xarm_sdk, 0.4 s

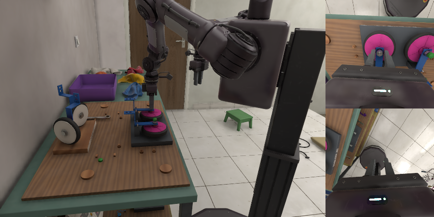R 335 -261 184, 0 0 -100, -29 -96 0, 26. L 477 -13 105, 0 0 -100, -56 83 0, 26. Base. Camera -51 848 531, 43 -81 -40, -88 -48 2
right.set_servo_cartesian([335.0, -261.2, 184.0, 179.9, 0.1, -16.6])
right.set_gripper_position(198)
left.set_servo_cartesian([476.7, -12.8, 105.3, -180.0, -0.2, -146.1])
left.set_gripper_position(200)
base.move(0.0, 0.0, 0.0)

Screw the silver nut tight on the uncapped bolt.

right.set_servo_cartesian([335.0, -261.1, 184.0, 179.9, 0.1, -16.6])
left.set_servo_cartesian([477.5, -13.8, 104.9, -180.1, -0.1, -115.1])
base.move(0.1, -0.1, 0.0)
